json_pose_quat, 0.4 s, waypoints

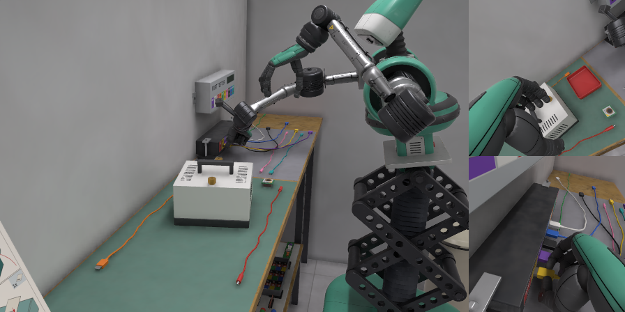R 625 -25 31, 46 -8 -88, -8 -100 5, 3, tips 15 34 106, 18 58 109, 7 45 63, -10 43 56, -22 42 51. L 372 332 308, 0 0 -100, -100 0 0, 61, tips 15 -9 125, 21 -85 126, 4 -85 125, -12 -86 122, -27 -87 110. Base. Camera 169 1622 538, 24 -92 -30, -97 -26 1
{"right": {"position": [0.625, -0.025, 0.031], "rotation": [0.034, 0.969, -0.035, 0.241], "gripper": 0.003, "thumb": [0.015, 0.034, 0.106], "index": [0.018, 0.058, 0.109], "middle": [0.007, 0.045, 0.063], "ring": [-0.010, 0.043, 0.056], "little": [-0.022, 0.042, 0.051]}, "left": {"position": [0.372, 0.332, 0.308], "rotation": [0.000, -0.707, 0.707, -0.001], "gripper": 0.061, "thumb": [0.015, -0.009, 0.125], "index": [0.021, -0.085, 0.126], "middle": [0.004, -0.085, 0.125], "ring": [-0.012, -0.086, 0.122], "little": [-0.027, -0.087, 0.110]}, "base": [0.000, 0.000, 0.000]}

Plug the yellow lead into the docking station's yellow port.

{"right": {"position": [0.628, -0.025, 0.032], "rotation": [0.033, 0.969, -0.035, 0.241], "gripper": 0.000, "thumb": [0.018, 0.047, 0.099], "index": [0.021, 0.046, 0.101], "middle": [0.007, 0.045, 0.062], "ring": [-0.010, 0.043, 0.055], "little": [-0.021, 0.042, 0.051]}, "left": {"position": [0.373, 0.332, 0.308], "rotation": [0.000, -0.707, 0.707, 0.000], "index": [0.021, -0.084, 0.126], "middle": [0.004, -0.084, 0.125]}}
